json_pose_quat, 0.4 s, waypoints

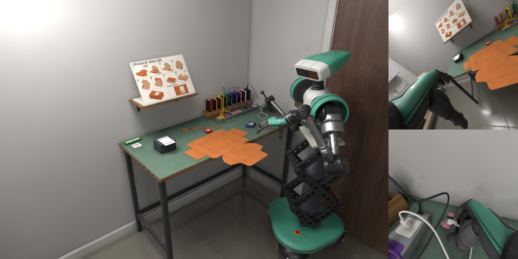R 194 -723 861, 37 -45 -81, -77 -64 0, 1, tips 18 35 106, 18 59 107, 7 43 64, -10 42 57, -22 41 52. L 370 342 1129, 24 -13 -96, -84 46 -27, 96, tips 15 12 123, 21 -106 124, 4 -106 125, -13 -107 122, -28 -104 102. Base. Camera 659 1635 1763, 7 -91 -42, -100 -6 -4
{"right": {"position": [0.194, -0.723, 0.861], "rotation": [0.130, 0.862, -0.404, 0.278], "gripper": 0.001, "thumb": [0.018, 0.035, 0.106], "index": [0.018, 0.059, 0.107], "middle": [0.007, 0.043, 0.064], "ring": [-0.010, 0.042, 0.057], "little": [-0.022, 0.041, 0.052]}, "left": {"position": [0.370, 0.342, 1.129], "rotation": [0.069, -0.505, 0.852, -0.118], "gripper": 0.096, "thumb": [0.015, 0.012, 0.123], "index": [0.021, -0.106, 0.124], "middle": [0.004, -0.106, 0.125], "ring": [-0.013, -0.107, 0.122], "little": [-0.028, -0.104, 0.102]}, "base": [0.000, 0.000, 0.000]}

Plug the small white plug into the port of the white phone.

{"right": {"position": [0.194, -0.723, 0.875], "gripper": 0.000, "thumb": [0.019, 0.038, 0.104], "index": [0.019, 0.055, 0.105], "ring": [-0.010, 0.042, 0.056], "little": [-0.022, 0.042, 0.052]}, "left": {"position": [0.370, 0.341, 1.129], "rotation": [0.063, -0.506, 0.852, -0.121]}}
